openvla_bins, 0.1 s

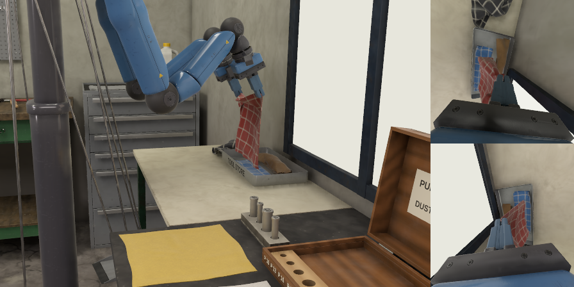R 145 -166 1539, 41 85 33, -87 48 -15, 2. L 87 -184 1738, 41 85 33, 87 -48 15, 2. Base. Camera 1289, 1 -97 -23

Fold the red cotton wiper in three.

129 128 127 128 128 128 0 128 128 129 128 128 128 1 128 128 128
